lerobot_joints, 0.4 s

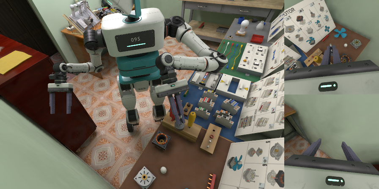R joints -28 11 62 139 -125 79 -17, 314 -500 105, 76 -15 -64, -20 -98 0, 90. L joints 71 29 -65 116 -148 104 74, 564 124 214, 73 10 -68, 14 -99 0, 10. Torso joints 368. Base. Camera 863 -25 759, -66 1 -75, 13 99 -10
{"right_j1.pos": -28.3, "right_j2.pos": 10.9, "right_j3.pos": 62.0, "right_j4.pos": 139.2, "right_j5.pos": -125.4, "right_j6.pos": 79.1, "right_j7.pos": -16.6, "right_grip.pos": 70, "left_j1.pos": 70.6, "left_j2.pos": 28.8, "left_j3.pos": -65.0, "left_j4.pos": 116.3, "left_j5.pos": -148.5, "left_j6.pos": 104.0, "left_j7.pos": 74.1, "left_grip.pos": 7, "t1.pos": 368.3, "forward.pos": 0.0, "left.pos": 0.0, "turn_left.pos": 0.0}

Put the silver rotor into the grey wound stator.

{"right_j1.pos": -28.3, "right_j2.pos": 10.8, "right_j3.pos": 62.1, "right_j4.pos": 139.2, "right_j5.pos": -125.2, "right_j6.pos": 79.0, "right_j7.pos": -16.7, "right_grip.pos": 70, "left_j1.pos": 77.1, "left_j2.pos": 26.1, "left_j3.pos": -82.2, "left_j4.pos": 115.5, "left_j5.pos": -147.5, "left_j6.pos": 99.0, "left_j7.pos": 88.8, "left_grip.pos": 0, "t1.pos": 368.4, "forward.pos": 0.0, "left.pos": 0.0, "turn_left.pos": 0.0}
